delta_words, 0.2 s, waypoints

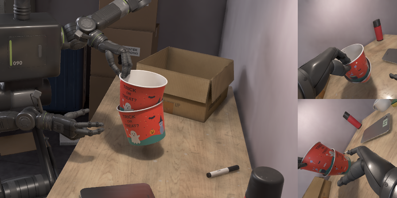R -141 616 1250, 85 -4 53, 53 10 -84, 96, tips 15 -12 123, 23 101 126, 6 106 125, -10 40 66, -21 39 59. L -53 476 1336, 32 89 -33, -88 41 25, 0, tips 14 -41 123, 24 -51 124, 6 -50 125, -10 -43 56, -22 -41 51. Camera 1556, 3 39 92, 100 -9 0

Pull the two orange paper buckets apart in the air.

R right 1 up 1 tipnear 2 close 8t500513501i500495499m500491500r500500500l500500500 L left 1 down 8 away 1 tipaway 0t505474488i495516491m499517488r500500500l500500500
